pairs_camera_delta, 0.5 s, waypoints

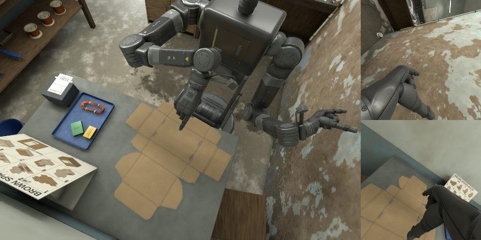R 32 -16 706, -4 41 91, -53 76 -37, 72, tips 15 -12 123, 15 106 124, 6 44 74, -10 40 67, -21 39 59. L 605 1 679, 93 10 -36, -35 58 -74, 72, tips 15 12 123, 15 -106 124, 6 -44 75, -10 -40 66, -21 -39 59. Base. Camera 900, 4 -41 -91

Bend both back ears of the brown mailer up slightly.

R: position x=+0 y=+0 z=+0 thumb thumb_x=+0 thumb_y=+0 thumb_z=+0 index index_x=+0 index_y=+0 index_z=+0 middle middle_x=+0 middle_y=+0 middle_z=+0 ring ring_x=+0 ring_y=-1 ring_z=+0 little little_x=+0 little_y=+0 little_z=+0 | L: position x=-58 y=+101 z=-38 rotation rx=+45.6 ry=+10.0 rz=+17.6 grip=-1 thumb thumb_x=+0 thumb_y=+0 thumb_z=+0 index index_x=+0 index_y=+0 index_z=+0 middle middle_x=+0 middle_y=+0 middle_z=+1 ring ring_x=+0 ring_y=+0 ring_z=+0 little little_x=+0 little_y=+0 little_z=+0
